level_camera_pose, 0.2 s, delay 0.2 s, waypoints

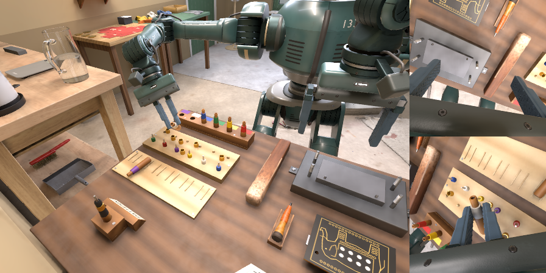R -104 337 502, 38 83 -41, -92 33 -20, 16. L 236 255 327, 0 100 0, -93 0 37, 110. Base. Camera 455, -3 61 79, 100 5 0
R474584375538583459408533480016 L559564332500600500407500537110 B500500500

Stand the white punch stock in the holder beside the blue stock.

R479584403570543444433514427000 B499500500
